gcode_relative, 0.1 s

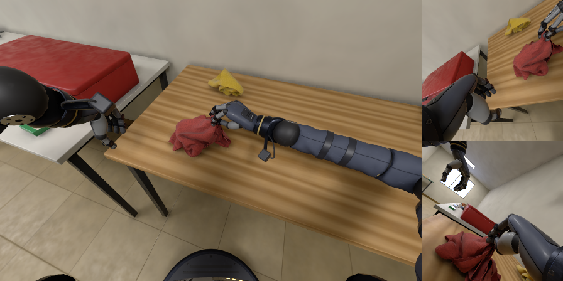R 534 -13 107, 37 67 -64, 30 56 77, 0, tips 14 59 115, 22 45 121, 3 62 127, -13 51 122, -28 53 109. L 416 242 172, 0 0 -100, -100 2 0, 36, tips 15 -22 125, 21 -72 125, 4 -72 125, -13 -73 122, -28 -75 110. Base. Head 0 50. Camera 127 0 498, 64 0 -77, 0 -100 0

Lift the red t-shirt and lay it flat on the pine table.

T1 G91 G1 X-0.1 Y-0.1 Z3.5
T1 M100 (thumb) -0.3 0.3 1.0
